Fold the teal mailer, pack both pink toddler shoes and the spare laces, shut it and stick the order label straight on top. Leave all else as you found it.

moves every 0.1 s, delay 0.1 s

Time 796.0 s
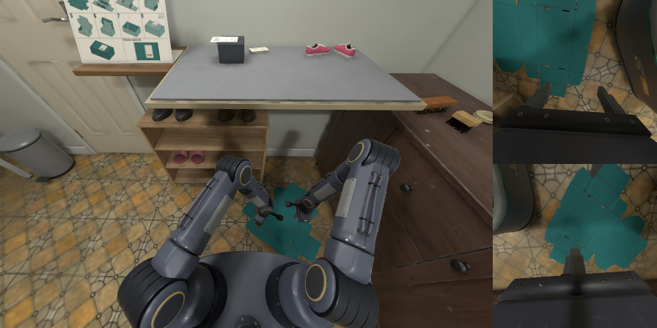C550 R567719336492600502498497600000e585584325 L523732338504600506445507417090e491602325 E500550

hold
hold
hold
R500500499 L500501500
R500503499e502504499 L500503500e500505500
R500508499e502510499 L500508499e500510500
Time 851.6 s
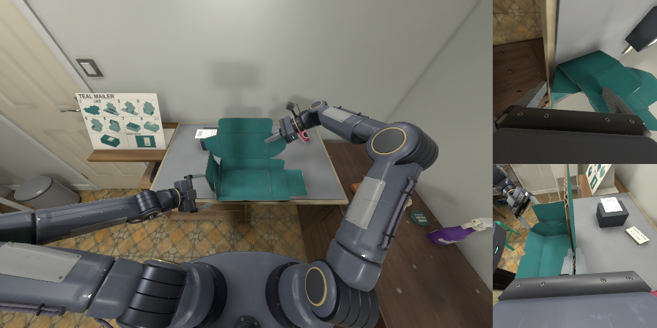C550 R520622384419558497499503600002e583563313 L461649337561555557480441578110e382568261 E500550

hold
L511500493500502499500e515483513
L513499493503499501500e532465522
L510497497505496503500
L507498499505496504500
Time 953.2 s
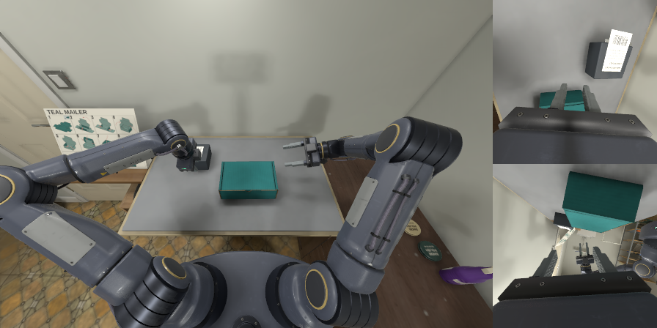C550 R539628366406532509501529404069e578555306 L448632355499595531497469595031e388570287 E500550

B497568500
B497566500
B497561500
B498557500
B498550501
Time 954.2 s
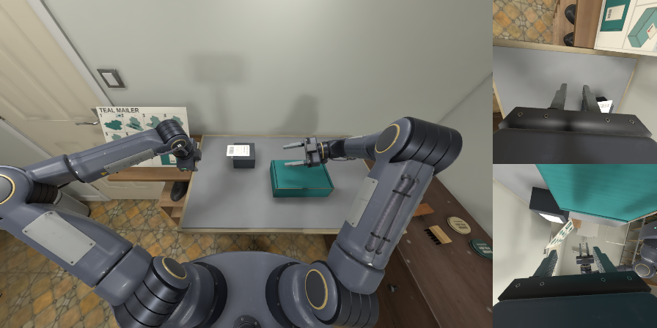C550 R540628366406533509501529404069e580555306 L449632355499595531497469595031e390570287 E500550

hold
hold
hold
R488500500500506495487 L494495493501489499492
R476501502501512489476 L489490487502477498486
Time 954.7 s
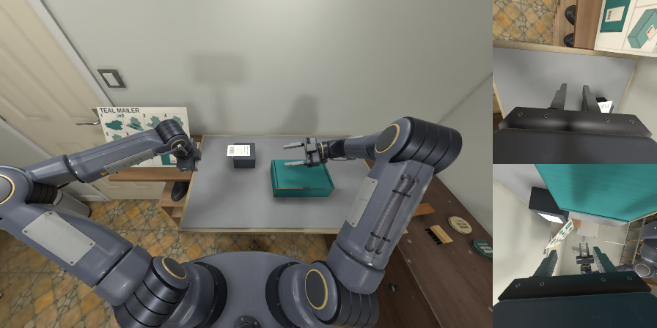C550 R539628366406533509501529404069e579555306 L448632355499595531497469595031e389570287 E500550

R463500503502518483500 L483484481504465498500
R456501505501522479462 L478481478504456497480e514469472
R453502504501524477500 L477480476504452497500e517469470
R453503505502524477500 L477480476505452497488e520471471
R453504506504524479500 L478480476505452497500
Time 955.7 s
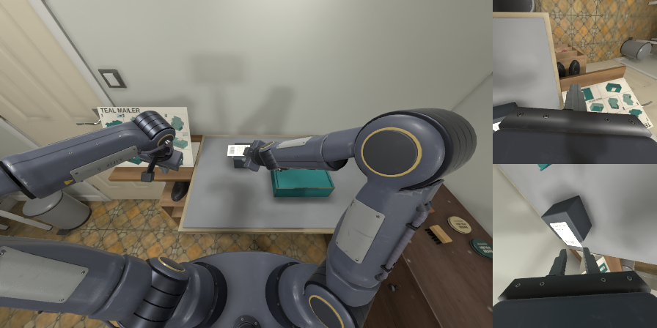C550 R498633371466568565461553424031e553539290 L428616336468593518406467505000e407544260 E500550

R469514504514512491500e451516521 L477493497506468497500
R464518504517516488500 L467496505508460497500
R464518504517519484500 L459501519510457497500
R470514504515521481500 L454506528512457497500e476520526
R474511502513522479500 L454509531514457497500e477522527
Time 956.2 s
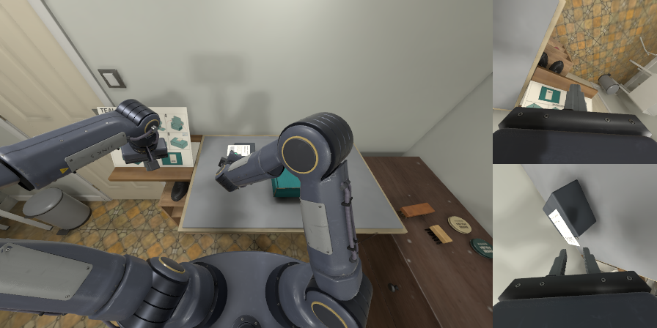C550 R481641374498553585458577452031e524549299 L414613338465593507421475443000e407544262 E500550

R479509501511523479500 L458508528513458497500e483520525
R481509500510523479500 L466505521512457497500e488516522
R483508501509522480500 L475502512510459497500e493511516
R487507503508519482500 L482499503509460496500e496506509
R492506506507517485500 L488498496507462495500e498503503
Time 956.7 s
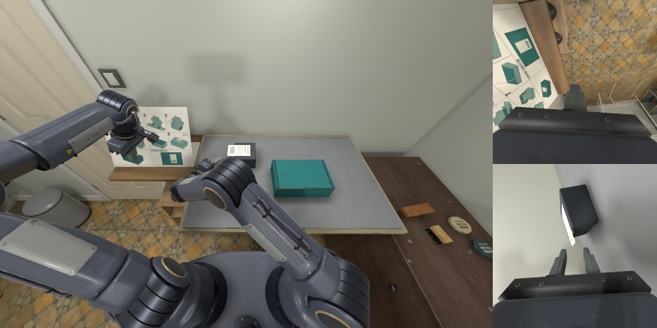C550 R469647375550525583479596484031e490579297 L393617351468595500488496401000e399553274 E500550

R498504509506514488500 L491497492507461495500e499501500
R507504513504508493500 L492497490507458494500e499500497
R512501514502503497500 L491496488507454493500
R509499508 L491496488508454493500
L490496488508453493500
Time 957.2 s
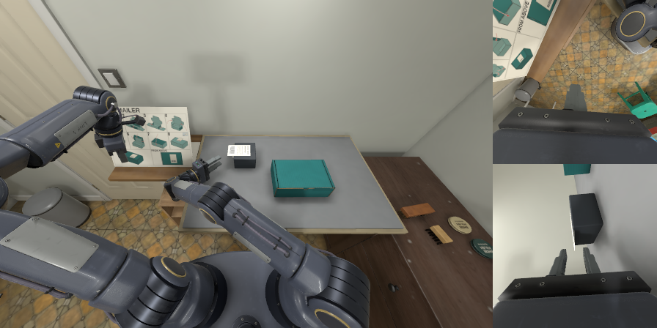C550 R469650380569508572495600494031e483604300 L387617347482598493561505421000e398553273 E500550

L490496488508453493500
L491496490507456493500
L494497492506464494500
L496497494504475496500e499498492
L499498496502488498500
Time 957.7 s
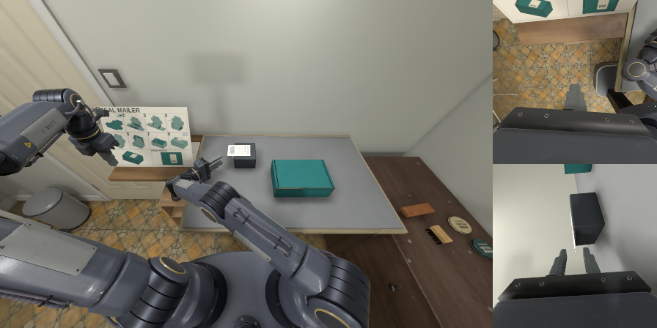C550 R469650381569507572495600495031e484604301 L381615342498600499600501491000e401549266 E500550

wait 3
R501499499
hold
hold
L502498499
hold
hold
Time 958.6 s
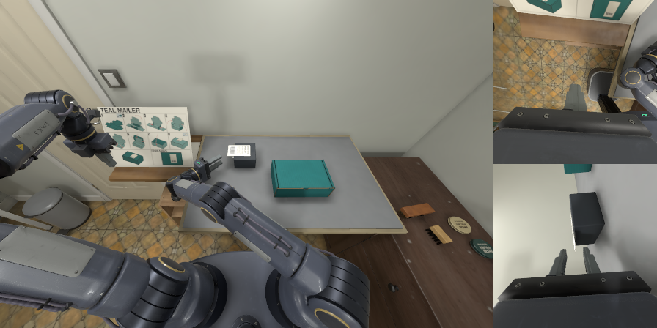C550 R469650381569507572495600495031e484604301 L381615341500600500600500502000e400549265 E500550

hold
R507499503501499500494
R513500507501497500500
R518500512500497500500
R520501515500497500500
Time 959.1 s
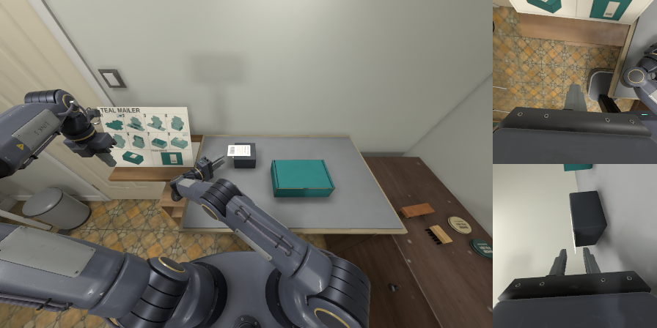C550 R473651384567507574495600495030e485602302 L381615341500600500600500502000e401549265 E500550

R518501514500498500500
R514500511500499500474
R507499506
hold
R501500499
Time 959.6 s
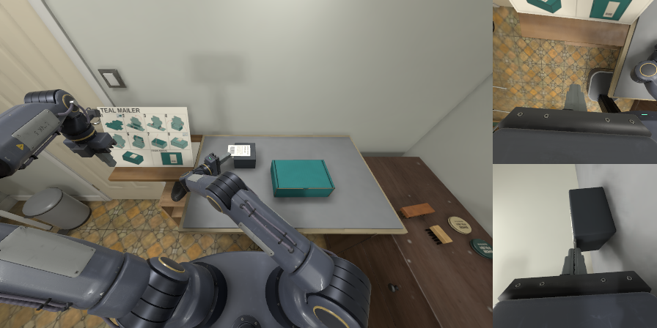C550 R479651390566506575496600495000e488599306 L381615341500600500600500502000e400549265 E500550

R501500499499500501500
R502496499499500506500
R503490499500500511500
R504482499500500517500
R506477499500500520500
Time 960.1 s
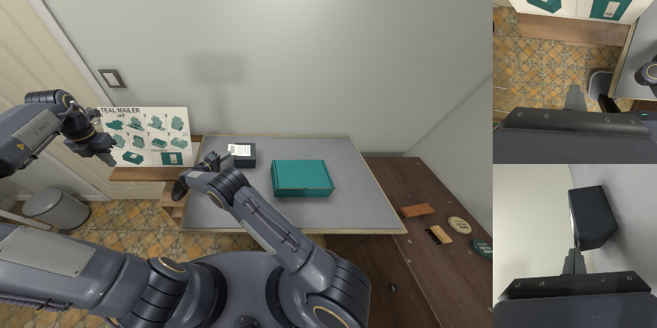C550 R479648390564514575485599495000e490594306 L381615341500600500600500502000e401549265 E500550

R506473499500501521500
R504473499500501520500
R503472499500501519500
R503473499500501517500
R504476499500500513500
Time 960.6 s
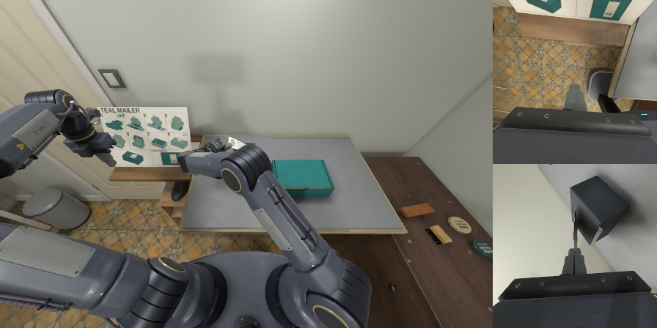C550 R481634390555537575450586494000e501573306 L381615341500600500600500502000e400549265 E500550

R503482499500500509500
R501489499
hold
R501499499
hold
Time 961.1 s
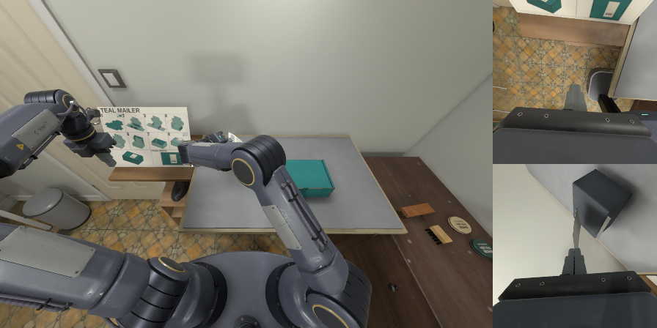C550 R482628390551543574441580494000e507566305 L381615341500600500600500502000e400549265 E500550

hold
hold
R502499499
R503499499
hold
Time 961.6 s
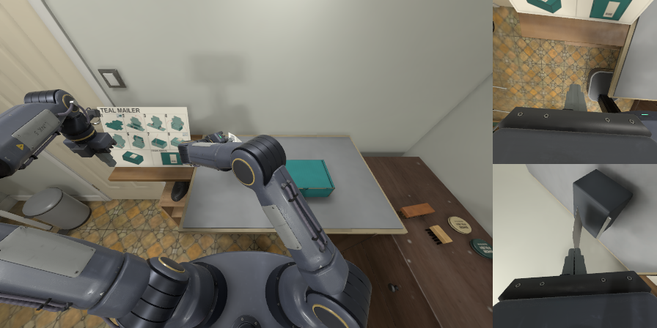C550 R482628390551543574441580494000e507566305 L381615341500600500600500502000e400549265 E500550

hold
hold
R512497497499497501500 L509500500502510504510
R525494495499493501500 L519501503504521509508
R539490494498489500500 L530501505507532513500
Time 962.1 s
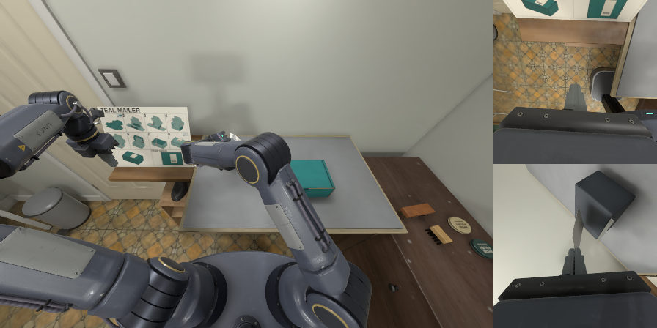C550 R484628390550544575441580493000e510563304 L382615341498600501600502496000e402548264 E500550

R546489493497486500500 L536502506509539515505
R549489492497485501500 L538502506509542517500
R549490492497485501500 L538502507509542517500
R549490492496485500500e551475478 L538503508509543516500
R548490492496486500500 L538503507509541516500
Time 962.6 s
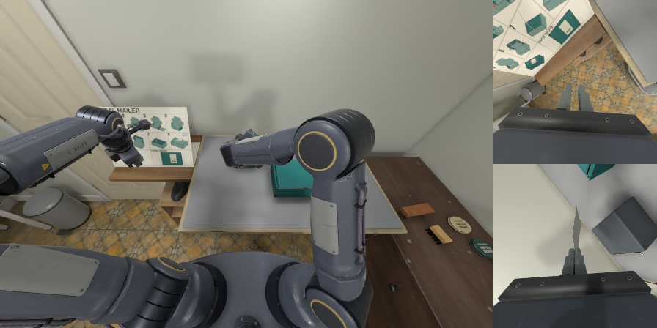C550 R509622387527548583445579473000e535545298 L401617346478593528563535431013e414539256 E500550

R548489492497486500500 L541504508510540514500
R550489492497485501500 L545504510511539512500
R549489492496485501500 L549505511511535508500
R549489492496486500500 L553506513512533505500
R547490492497486500500 L555507514512531502500
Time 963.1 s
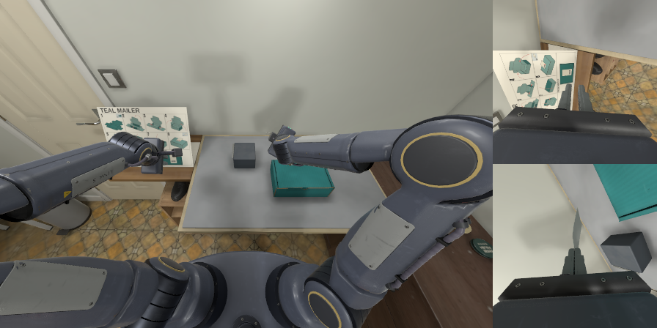C550 R535616384503554584455576453000e562536283 L425620352488581558495558419013e425535250 E500550

R546490493497486500500 L555508515511530501500
R538492494497488500500 L547506512509524500500e470513520
R530492496499490501500 L538505510507519499500
R524492496499492501500 L532504508506516499500
R529492495499494501500 L536504509507518500500
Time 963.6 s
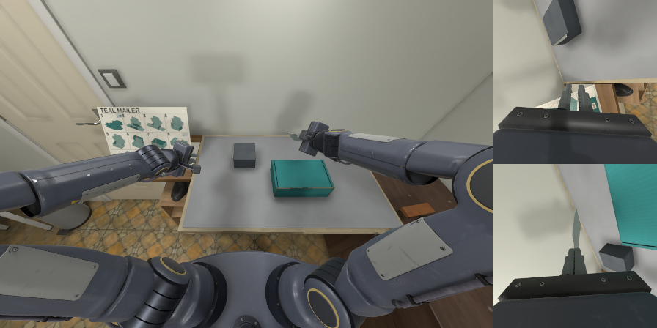C550 R556612381485557581466574442000e573535270 L450624360517570570460570440013e414539258 E500550

R536490494500497502500 L546506512509523500500
R546486495502504505500 L555508514511528500500
R544482496504513508500 L558508513512529501500
R540482495507518510500 L558508513512531502500
R528488493507515510500 L556507512513532504500
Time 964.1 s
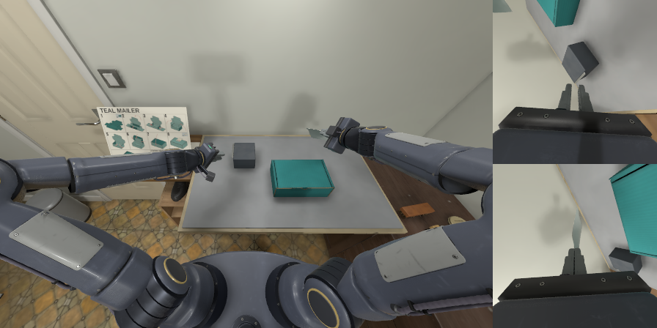C550 R577605379486553584455572447000e576534263 L477628367549558565439576478013e402552278 E500550

R519497489506507507500 L558507509516534507500
R503508486505492503500 L557507506518535510500
R490517483504479500500 L556507503520537513500
R481525479503469498500 L557507501521538515500
R476530477502463496500 L555508500521537516500
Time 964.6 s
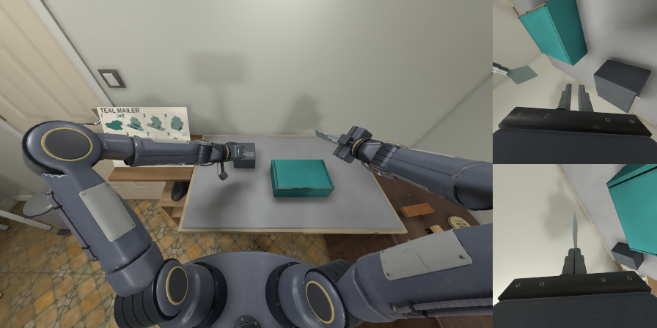C550 R580608373473543586455573449000e579535261 L508633371575553540434560545013e417555301 E500550

R474532476501461495500 L554508500522537516500
R475530477501463495500 L555508499522538516500
R480524481501469497500 L555508499522538516500
R485516486500479498500 L550507499520534515500e553515516
R492508492500489499500 L540505499517528512500
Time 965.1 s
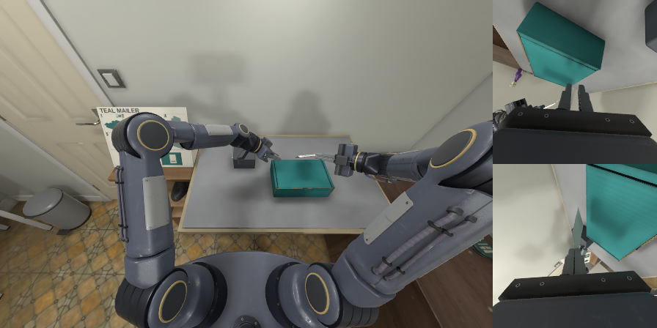C550 R569623361430545556497577436000e578540282 L538638371573567509475515596013e446559314 E500550

L527503498512519508500
L512501499506509504500
L502500499
hold
hold
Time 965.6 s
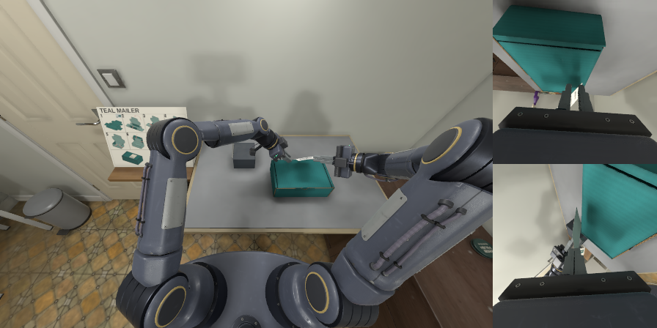C550 R568624361427545552502577436000e578541285 L548639372567574502497500600013e460563318 E500550

hold
hold
R497499499 L498499499
L497498500
R497499499
L499499499
